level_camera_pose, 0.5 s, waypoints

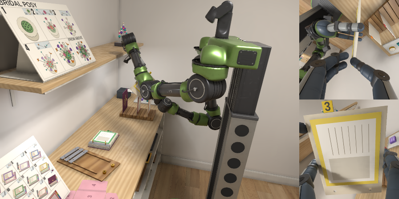R -19 448 1434, -48 -9 87, 59 70 40, 126, tips 0 -74 146, 12 74 147, -12 73 146. L -22 336 1419, 53 84 11, -38 12 92, 4, tips 0 11 145, 12 -9 146, -12 -11 146. Base. Camera 760, 2 36 93, 100 -6 0
R495612609452491587559570540126t500500500i500500500m500500500 L495584605553584511462512592004t500500500i500500500m500500500 B500500500

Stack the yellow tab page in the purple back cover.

R495612609452491587559570540116t500508503i500495502m500493502 L494583604553584511462512592081t500542500i500458501m500459500
